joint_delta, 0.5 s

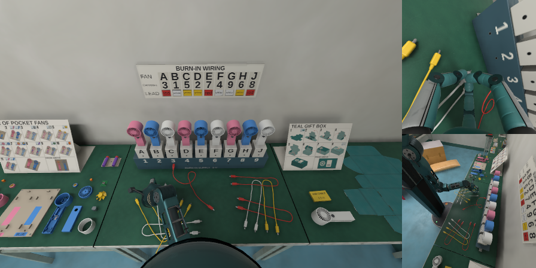R joints -24 3 100 31 -74 54, 494 228 53, 72 19 -67, 55 -75 37, 1, tips 0 -13 151, 1 0 145, -11 7 151. Torso joints 716. Base. Head 0 46. Camera 111 0 813, 70 0 -72, 0 -100 0

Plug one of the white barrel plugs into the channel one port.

R379602345345712679505t499522486i491494492m526482478 B500500500
